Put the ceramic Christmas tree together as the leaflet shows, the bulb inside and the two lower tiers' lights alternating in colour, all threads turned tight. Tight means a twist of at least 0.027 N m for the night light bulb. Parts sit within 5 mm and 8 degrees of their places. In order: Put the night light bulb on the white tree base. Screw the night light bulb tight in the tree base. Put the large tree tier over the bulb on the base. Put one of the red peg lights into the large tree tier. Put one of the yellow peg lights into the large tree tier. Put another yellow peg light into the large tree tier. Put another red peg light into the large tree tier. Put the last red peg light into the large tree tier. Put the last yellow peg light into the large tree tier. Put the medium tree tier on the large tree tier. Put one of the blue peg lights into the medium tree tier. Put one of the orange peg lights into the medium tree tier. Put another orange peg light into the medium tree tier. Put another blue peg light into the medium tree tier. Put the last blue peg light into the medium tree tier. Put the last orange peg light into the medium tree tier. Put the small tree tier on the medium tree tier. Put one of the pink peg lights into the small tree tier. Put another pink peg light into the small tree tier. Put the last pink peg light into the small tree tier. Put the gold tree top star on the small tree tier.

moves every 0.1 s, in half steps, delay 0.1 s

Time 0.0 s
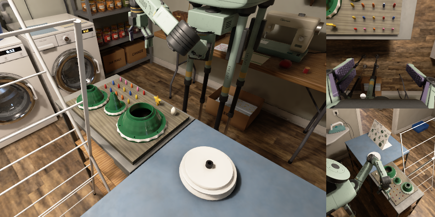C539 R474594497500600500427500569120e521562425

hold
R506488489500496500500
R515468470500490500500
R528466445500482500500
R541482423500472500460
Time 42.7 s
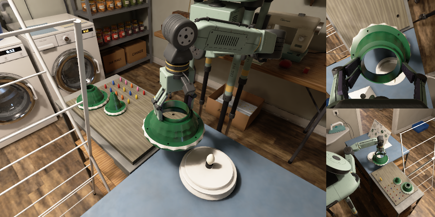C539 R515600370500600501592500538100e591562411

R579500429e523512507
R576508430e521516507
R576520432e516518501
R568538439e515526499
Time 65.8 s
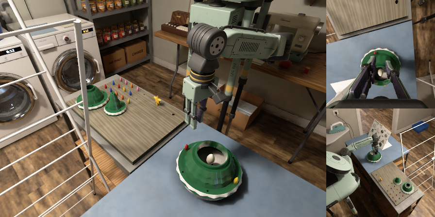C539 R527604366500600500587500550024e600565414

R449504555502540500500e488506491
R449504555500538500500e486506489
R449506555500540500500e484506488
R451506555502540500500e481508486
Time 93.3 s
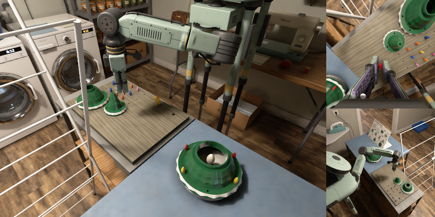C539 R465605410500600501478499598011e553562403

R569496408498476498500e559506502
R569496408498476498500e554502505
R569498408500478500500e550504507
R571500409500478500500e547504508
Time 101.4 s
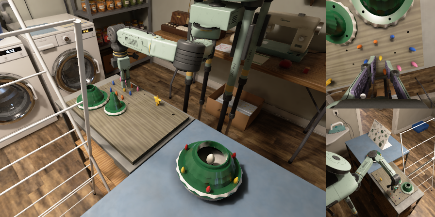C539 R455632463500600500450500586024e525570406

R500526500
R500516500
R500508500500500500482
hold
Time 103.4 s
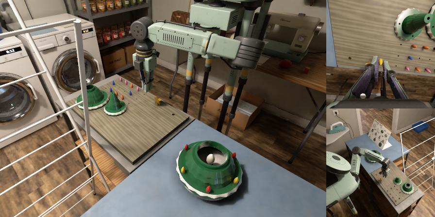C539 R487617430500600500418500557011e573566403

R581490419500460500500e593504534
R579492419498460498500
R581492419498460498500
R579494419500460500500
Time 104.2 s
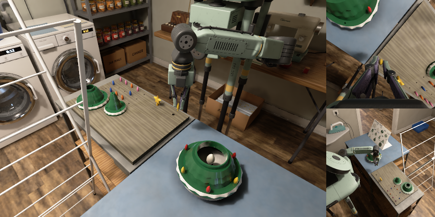C539 R520613396500600501400500504011e606570417

R581510417498470500500e532512523
R581520419498474498500e528514520
R576528424500478498500e523518515
R558538439498486500500e516520510
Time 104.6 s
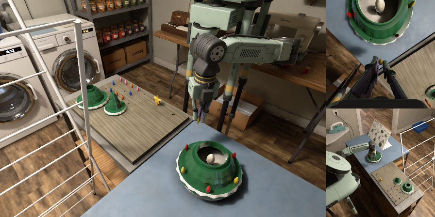C539 R537615379500600501402500482011e614572422

R537540459498494500500
R518528481
R506512493
hold
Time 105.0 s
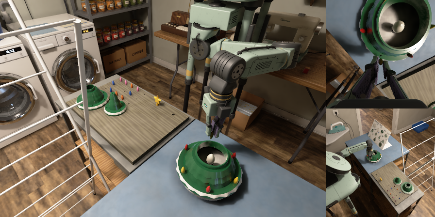C539 R546622369500600501403500476011e616577423

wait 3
R500500500
hold
hold
R500518500
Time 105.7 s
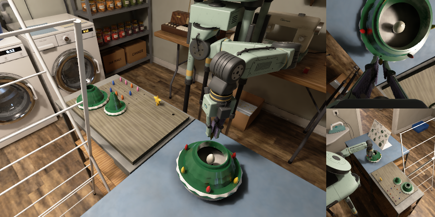C539 R546623369500600500403500476011e616577423

R498536500
R498542500
R498534500
R500520500
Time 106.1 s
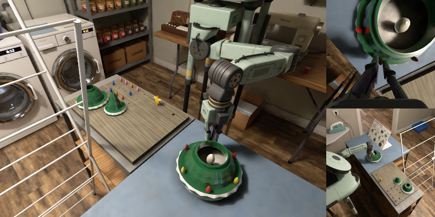C539 R546629369500600500403500476011e617580423

hold
R500502500
hold
R500502500500500500510
R500502500500500500506
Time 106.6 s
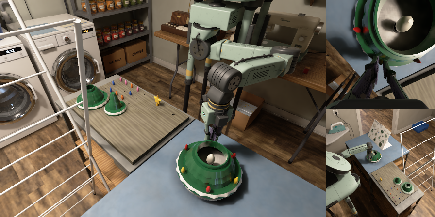C539 R546631369500600500403500476011e617581423

hold
hold
hold
hold
R500478500
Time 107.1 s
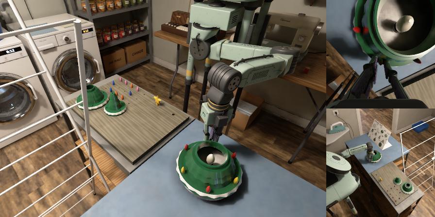C539 R546631369500600500403500476017e617581423

R495454503
R474438515500502500500e485462495
R449438528500506500540e474458486
R426446541500510500540e464462478
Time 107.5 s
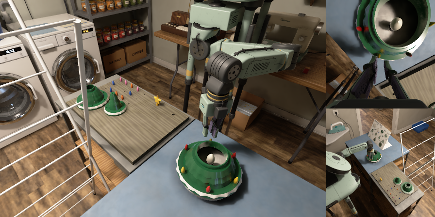C539 R542622371500600500403500477017e616577423

R414456547500512500540e457470472
R408466550500512500540e451474469
R407472552502512500540e447474468
R407476552502514500535
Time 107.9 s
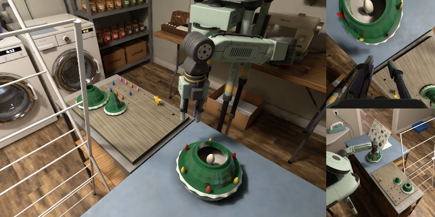C539 R525613381500600499401500485041e607570418

R402478555500516500500
R403482553500518500500
R405484553502518502500e427482470
R405486551502518502500e423478475
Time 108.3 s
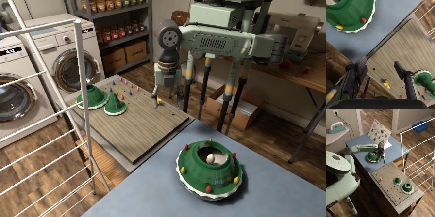C539 R505608392501600500400501497072e593566410

R405486553500520502500e417480476
R402488555500520500500e413484477
R403490553500520500500e410482483
R402492555500518502500
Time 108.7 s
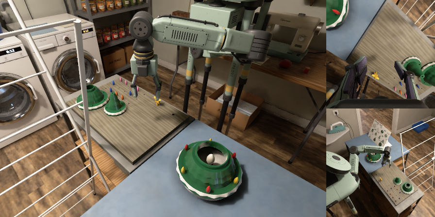C539 R485606404501600500401501510072e576562406

R402494555500518502500
R405496553500518502500
R402496555500520500500e400494501
R402498555500518500500e400494507
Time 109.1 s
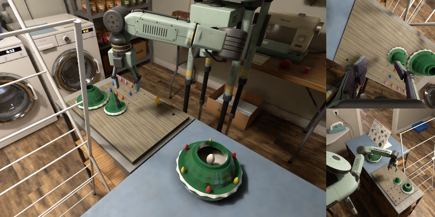C539 R465605415500600500403500524072e556559404

R403500553500518502500e401496514
R401504552502516502500e400500517
R405508551500516502500e403504522
R405510553500514502500e404508527
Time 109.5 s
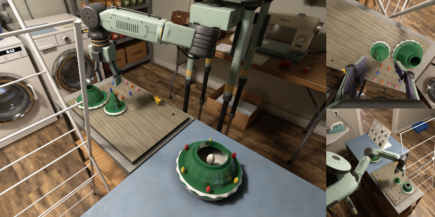C539 R445605427501600500406501535072e534559407

R405514553500512502500e405512533
R405524551500510502500e406516537
R410534548500510502500e412522538
R430542538e434524529
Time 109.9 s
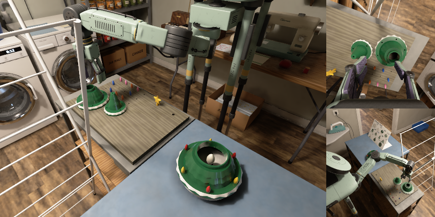C539 R426608438501600500410501543072e514561414

R454544525500502502500e459522518
R480530508
R494512501
hold
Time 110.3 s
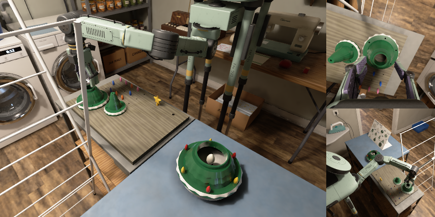C539 R418616442501600500411501545072e504565419

hold
hold
R500516500
R500532500
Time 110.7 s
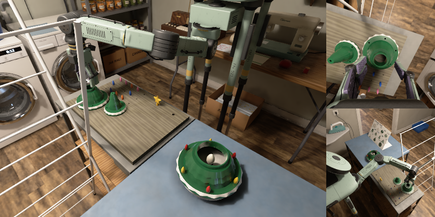C539 R418616442500600500411500545072e504565418

R500540498
R500532498500500500467
R500520500
hold
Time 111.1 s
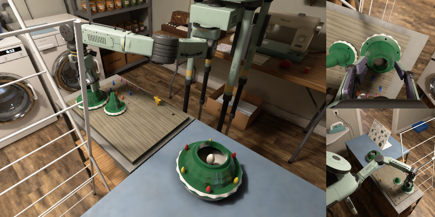C539 R418623442500600500411500545071e504568417

hold
hold
R500500500
hold
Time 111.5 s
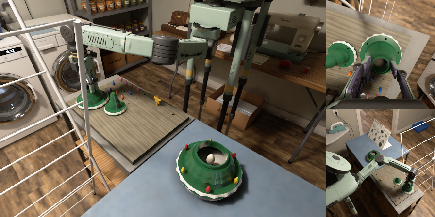C539 R418623442500600500411500545048e504569417

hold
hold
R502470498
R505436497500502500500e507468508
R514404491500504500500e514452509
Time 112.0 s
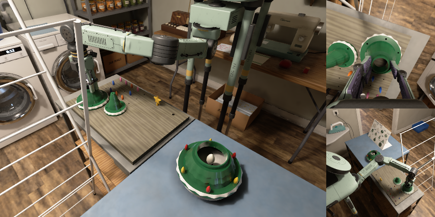C539 R418622442500600500411500545048e504569417

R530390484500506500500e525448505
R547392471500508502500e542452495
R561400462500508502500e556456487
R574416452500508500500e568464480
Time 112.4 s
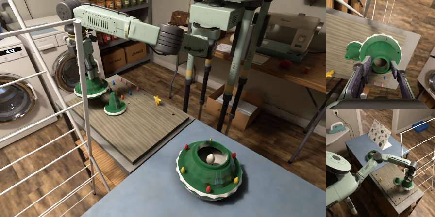C539 R423602439500600500413500549048e509559418

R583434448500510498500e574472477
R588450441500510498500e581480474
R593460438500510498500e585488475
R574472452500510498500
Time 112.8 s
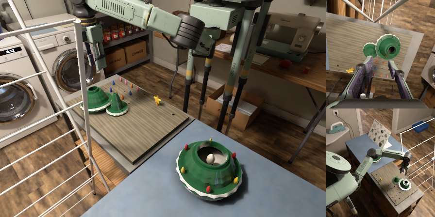C539 R439587428499600500416499554039e525553413

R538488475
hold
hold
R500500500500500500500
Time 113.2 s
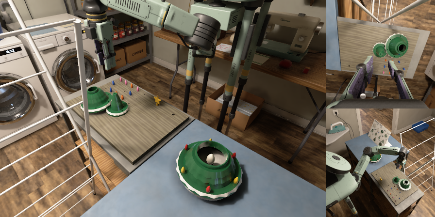C539 R449583422499600500419499558039e534552410

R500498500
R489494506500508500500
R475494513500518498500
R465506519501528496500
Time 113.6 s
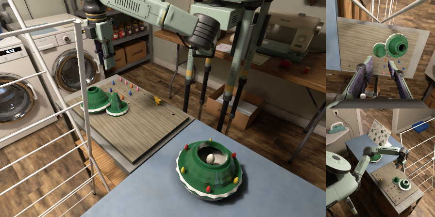C539 R448583422499600500420499560039e533552410

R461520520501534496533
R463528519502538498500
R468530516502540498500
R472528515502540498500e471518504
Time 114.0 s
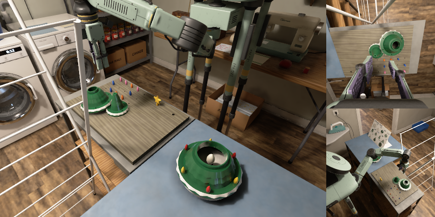C539 R441586426502600501435500576045e524555412

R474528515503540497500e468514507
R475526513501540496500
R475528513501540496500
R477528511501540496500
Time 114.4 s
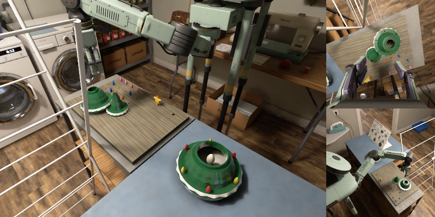C539 R435591429505600502460500592072e517559413

R479528512500540498500
R479530512500540498500
R477532511501538496500e476514509
R477534511501540496500
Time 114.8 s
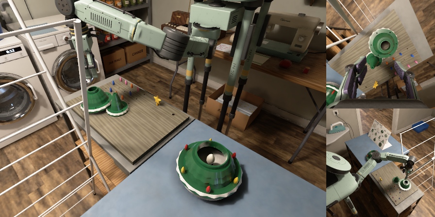C539 R431597432507600501488500599072e511564415

R477534511501540496500
R477540511498540498500e481502512
R478544509498536498500e485496513
R484548509498530498500e486506507
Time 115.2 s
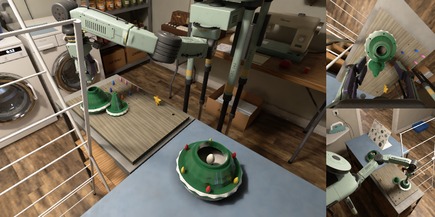C539 R426605434510599499516500599072e505566417

R489548506500522498500e490520500
R493532505500512500500
hold
hold
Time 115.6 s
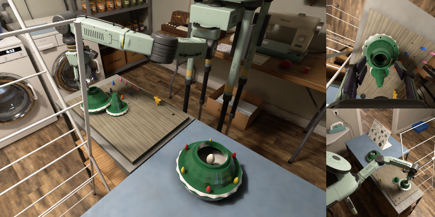C539 R423614435512599496533500594072e503568418

hold
hold
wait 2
R502516498
R505532497
